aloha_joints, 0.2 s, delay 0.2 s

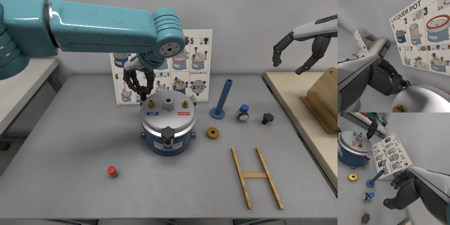R joints 112 66 -86 89 108 -70 -23, 558 -340 1034, 0 0 -100, 70 71 0, 42, tips 15 18 125, 21 75 125, 4 75 125. L joints 114 9 -104 84 78 -105 133, 558 86 950, 0 -1 -100, -49 -87 1, 28, tips 15 -24 125, 21 -67 126, 4 -67 125. Torso joints 231. Base. Head 0 50. Camera 178 0 1280, 64 0 -77, 0 -100 0
[1.996, 0.151, -1.821, 1.474, 1.354, -1.826, 2.315, 0.29, 0.015, -0.024, 0.125, 0.021, -0.067, 0.126, 0.004, -0.067, 0.125, 1.954, 1.151, -1.495, 1.548, 1.879, -1.216, -0.395, 0.44, 0.015, 0.018, 0.125, 0.021, 0.075, 0.125, 0.004, 0.075, 0.125, 0.231, 0.000, 0.000, 0.000, -0.002, 0.872]

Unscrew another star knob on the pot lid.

[2.009, 0.066, -1.867, 1.315, 1.488, -1.883, 2.468, 0.14, 0.017, -0.044, 0.119, 0.020, -0.053, 0.122, 0.004, -0.061, 0.123, 1.951, 1.153, -1.496, 1.549, 1.880, -1.213, -0.397, 0.44, 0.015, 0.018, 0.125, 0.021, 0.075, 0.125, 0.004, 0.075, 0.125, 0.232, 0.000, 0.000, 0.000, -0.002, 0.874]
